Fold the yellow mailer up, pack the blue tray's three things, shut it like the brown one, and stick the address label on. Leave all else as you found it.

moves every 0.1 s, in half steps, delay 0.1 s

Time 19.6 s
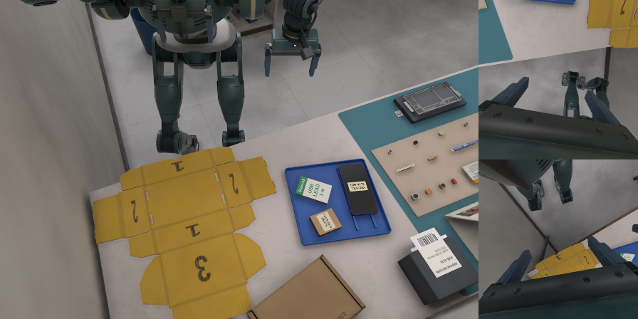C558 R464646431499600500600501499110e390602425 L531667422500600500400500502110e581611478

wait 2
L502500501500498500500
L506500500
L510502502499496502500e504508510
L513502501498492504500e507510516
L516502502498490504500e508512518
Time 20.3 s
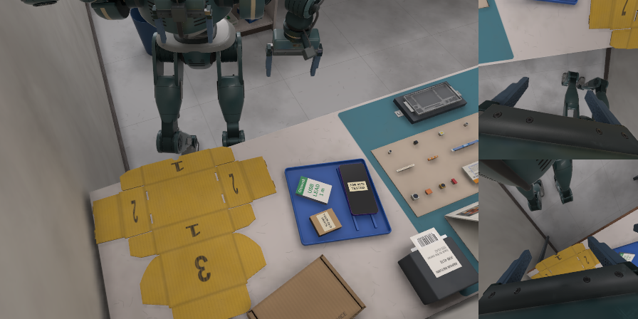C558 R464646431499600500600501499110e390602425 L532667422499600500400499500110e581612479

L518504503498490506500e510518519
L518506503498488506500e511524520
L518508503498488506500e513526522
L518510503499488508500e511528522
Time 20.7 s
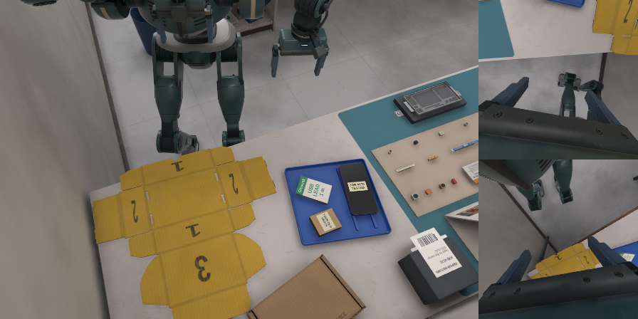C558 R464646431499600500600501499110e390602425 L536668422495600498400495492110e583616483

L516512502498488510500e513534522
L514516503500488511500e512538518
L510518502500488511500e512542513
L504520500500490511500e511546509
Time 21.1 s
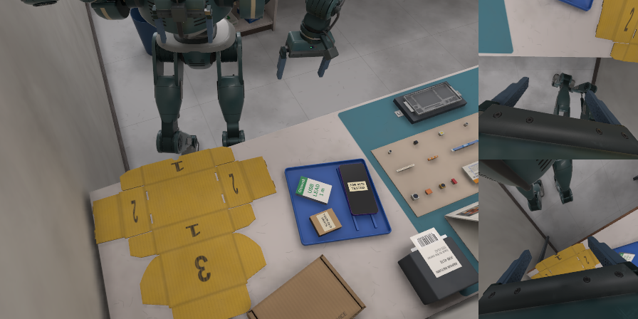C558 R464646431499600500600501499110e390602425 L539671423488599497402487482110e586625488

L499522497500492511500e510548502
L493522495502494512500e509552493
L488522493502498512500e507548488
L480522490502500512500e506546481
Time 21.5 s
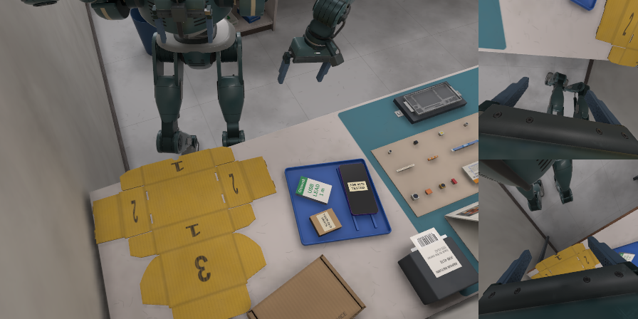C558 R464646431499600500600501499110e390602425 L539675422481598496405480477110e588633488

L475522488503502510500e503544476
L471520486501504509500
Re502500501 L467518486502506505500e499536465
L465514486501508503500e496530457
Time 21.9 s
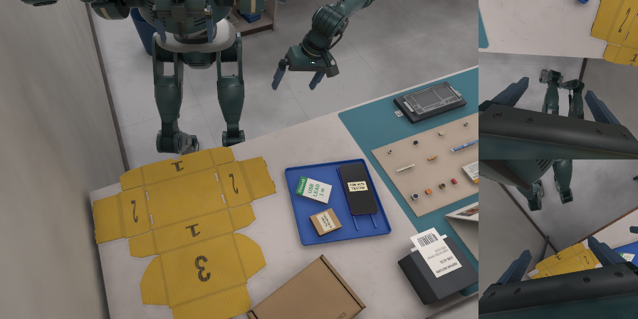C558 R464646431499600500600501499110e390602425 L534680419472596498406473479110e589644482

Re500500500 L460512482502512501500e493524448
L460510482501512498500e493514448
L466508484502510496500e492506451
L467504485500510494500e490498451
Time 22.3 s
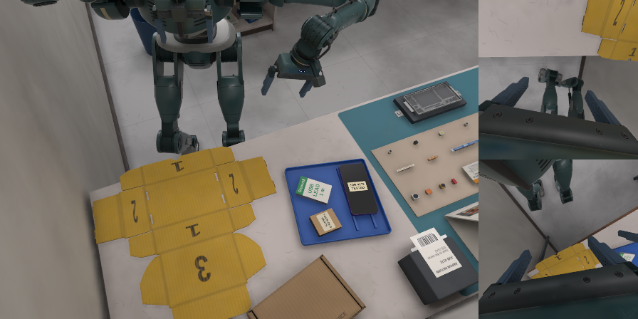C558 R464646430499600500600501499110e390602425 L527682416472596500405473485110e587647473

L471502486499512491500e489490452
L475500488498512488500e488486456
Re499498502 L479500487499510487500e486480460
L484500487499508487500e485478464
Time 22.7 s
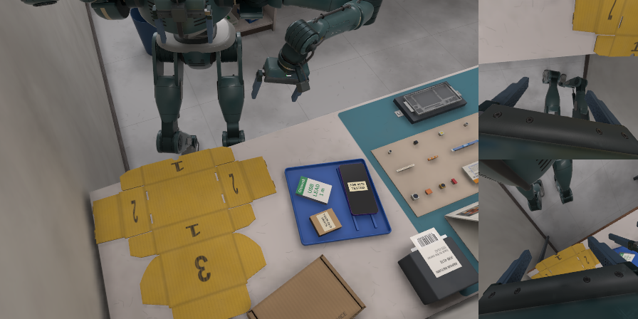C558 R464646431499600500600501499110e390602425 L521682414479598502403479492110e585646463

L489498489499506487500e487476469
L493496491497506486500e487476473
L495496491497506486500e488476476
L497496492498504488500e489476480
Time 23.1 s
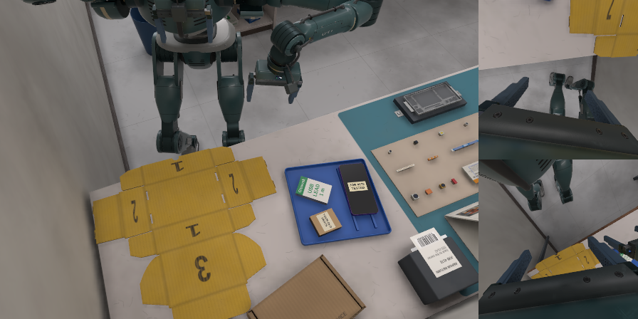C558 R464646431499600500600501499110e390601425 L518682411489599502401489498110e582641456

L499494491497502490500
L500496494497502490500e492480488
L502498496499502491500
L502496496498502495500
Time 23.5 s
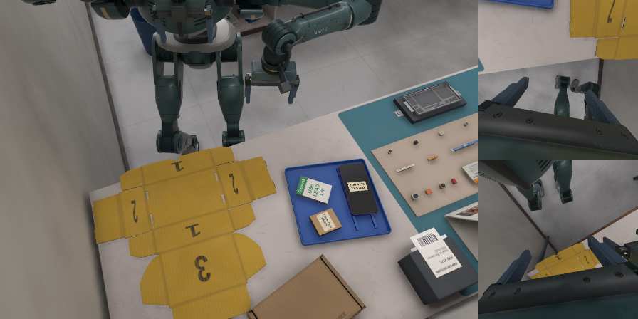C558 R464646431499600500600501499110e390601425 L518681410497600501400497500110e580636453

L501498498499502497500e498490499
hold
hold
hold
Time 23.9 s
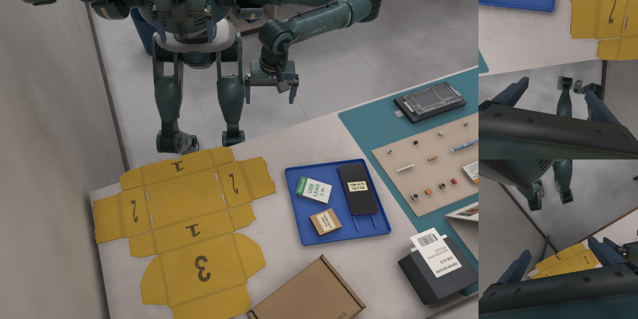C558 R464646431499600500600501499110e390601425 L518681409500600500400500501110e579634452

hold
B501502500
B504506500
B507511500
B511517500
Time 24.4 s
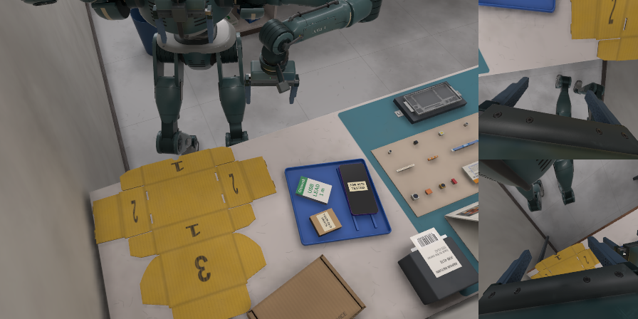C558 R464646430499600500600501499110e390601424 L519681409500600500400500501110e580634451

B514522500
B517526499
B519529499
B521533499
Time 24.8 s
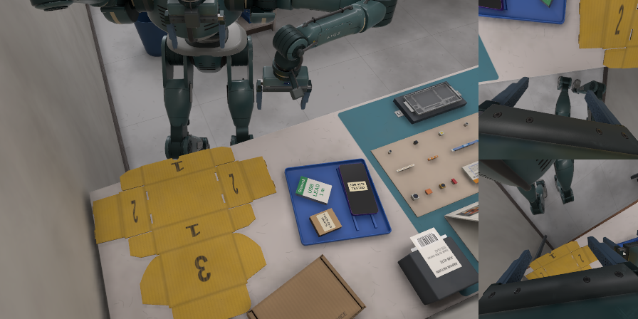C558 R473646424499600500600501499110e399601419 L527681403500600500400500502110e589634446

B522536500
B523537500
B524537500
B524537499
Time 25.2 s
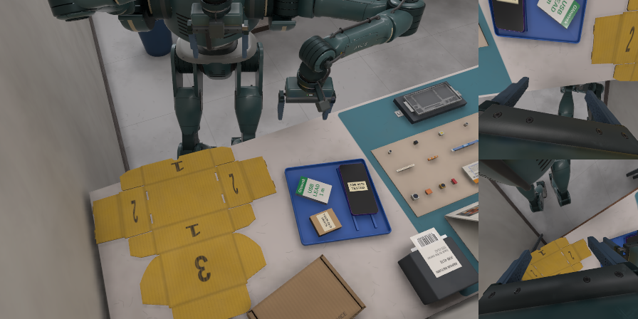C558 R488646415499600500600501499110e413601410 L542681394500600500400500502110e603634436

B524537499
B522535499
B521533500
B519529500
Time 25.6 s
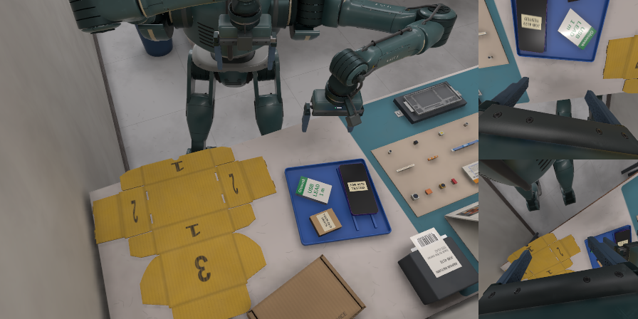C558 R504646404499600500600501499110e432601397 L559681382500600500400500502110e622634424

B517526500
B513521499
B510516499
B507511500
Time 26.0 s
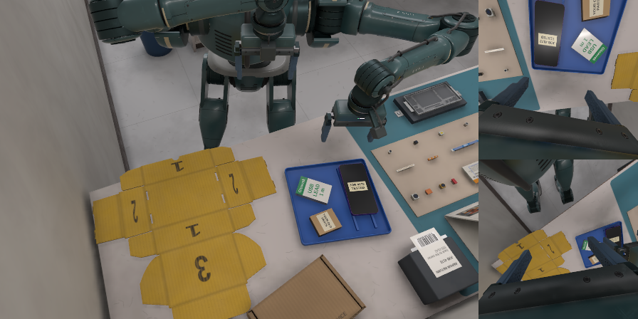C558 R514646397499600501600501499110e439601392 L568681376500600500400500502110e629634418

B504506500
hold
hold
hold
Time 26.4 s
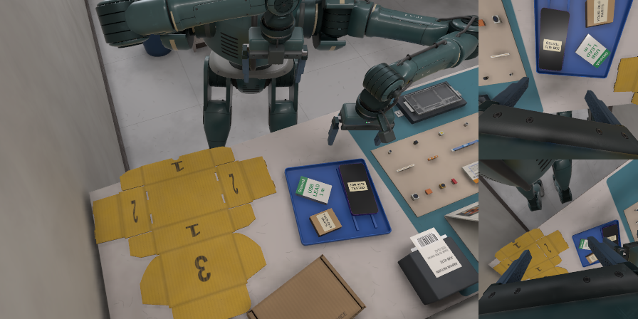C558 R517646395499600500600501498110e442601390 L571681374500600500400500502110e632634416

hold
R495504496500504500460 L496502498500500500460
R470518473497526497460 L480508490500498500460
R444534447494550493460 L463514480500494500460
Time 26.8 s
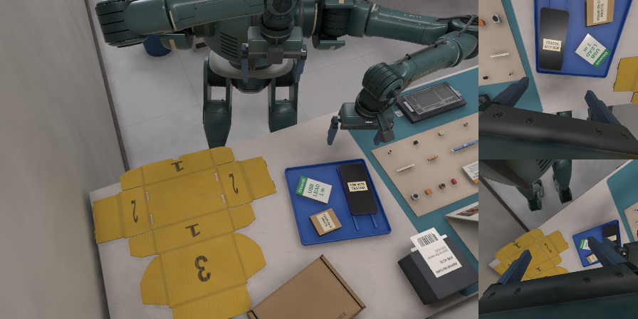C558 R516646395499600500600501497110e442601390 L570681374500600500400500502109e632634416

R428544434493562491500 L454518475500492500460
R426546433492564493500 L452518474500492500460
R426544433492566493460e423518519 L454518475500494500460
R426544431494566493460e429518521 L454518475500494500460
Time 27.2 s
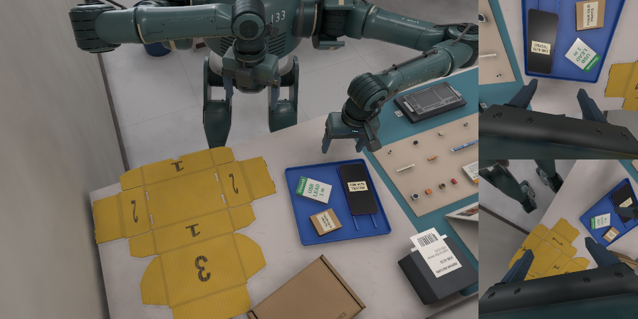C558 R503655383504600495591495458096e426606391 L562684369500600500400500497073e626634407

R426544433492564493460e435522521 L453518477500492500460
R426544433492564493460e440524521 L453518477500492500460
R426544433492564493460e446524521 L454518475500494500460
R424544432492564493460 L454518475497494501463
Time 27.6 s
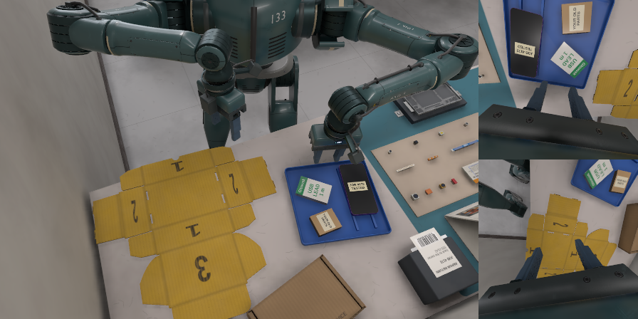C558 R488664369505599488561487422060e412610396 L552688364500600501400500492037e619634398

R424544432492564493460 L454518475497492501500
R423544434492564493460 L454518475500492500500
R422544436495564496467 L454518475500494500500e457500467
R422544438498564499500 L453518477500494500500e454502469
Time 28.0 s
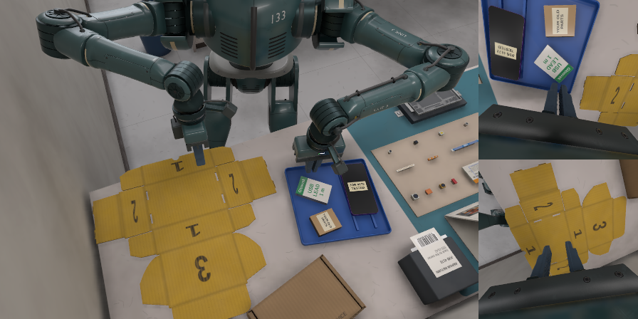C558 R472673355503598480518480404024e403616400 L542692359500600500401500487001e610635391

R423544439500564500500 L453516477500494500500e456504471
R421546440500564500500 L454518475500494500500e457508474
R419546439500564500500 L454518475497492501500e454508475
R420546442499564502500 L456518476497492501500e455506477
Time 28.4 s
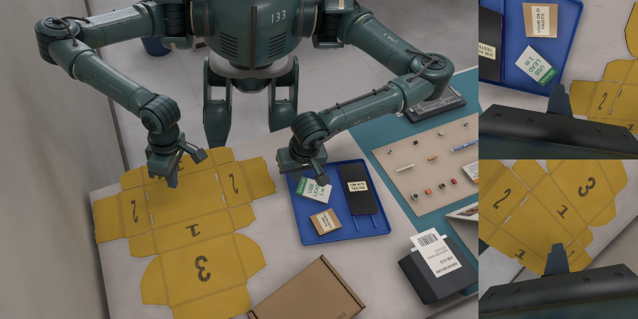C558 R453684340493598481467480408000e400622399 L531696353500600501402500482000e598636383

R423544441499564502500 L456518476500494500500
R423544441497564501500 L454518475500494500500
R422546442498564499500 L451518476500492500500
R422546442500564500500 L453516477499492502500
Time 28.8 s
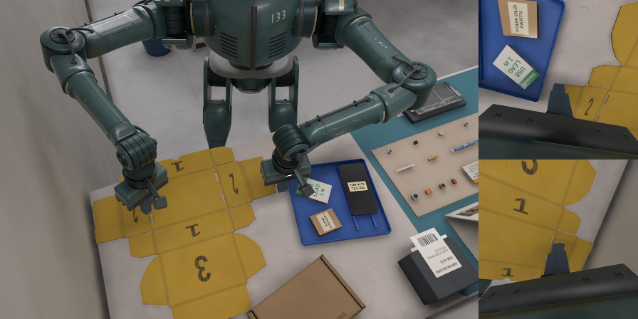C558 R437693328485598486429479433000e402627395 L522700348500600500403500477000e588638379

R426542444500562500500 L456516476499494502500
R436538450500554500500 L461516478500494500500
R457526467499536502500 L473510487
R480512485499516502500 L487504495
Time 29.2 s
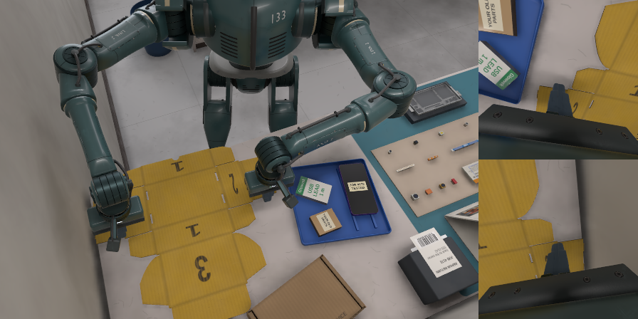C558 R423701318481598493409480465000e407633391 L514703344500600501404500472000e580640377

hold
R501500498498500499500
hold
R500500500500500500500
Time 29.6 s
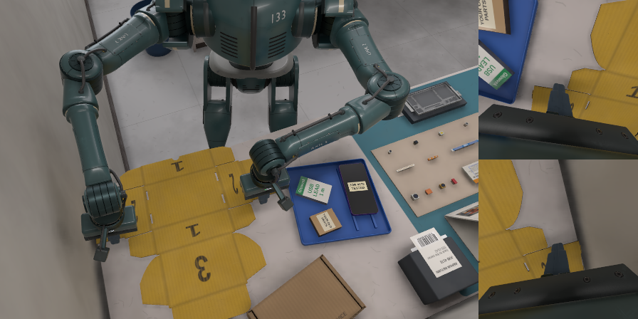C558 R420703315480598494406479472000e409634389 L512703343500600501404500472000e579641376

R503506499501500498500 L500506500
R509540493504500491500 L491536494
R513572488504500484500 L484566491
R510568491503500488500 L485562494e480524496
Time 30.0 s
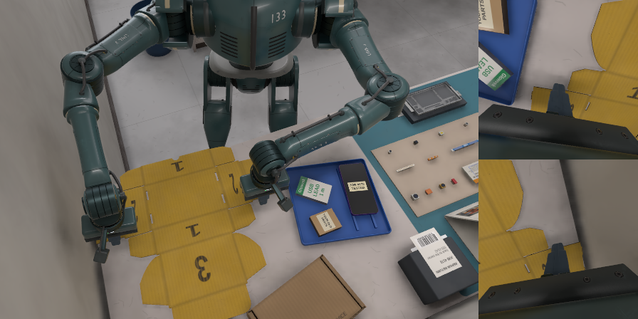C558 R422708315484599496405484472000e411640388 L511708343500600501404500472000e576645376

R505538498502500494500e509516493 L493536497e491514496
R504512502 L498512499e498502499
Le499500502
hold
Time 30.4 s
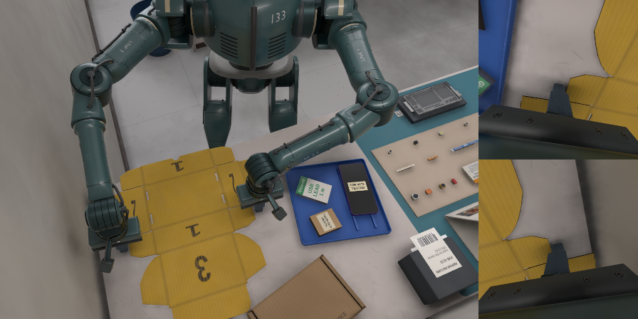C558 R423715314488599497405488472000e412642387 L509714342500600500404500472000e575646376

L499506502500500500500
hold
hold
R507504503502500494500 L490504498
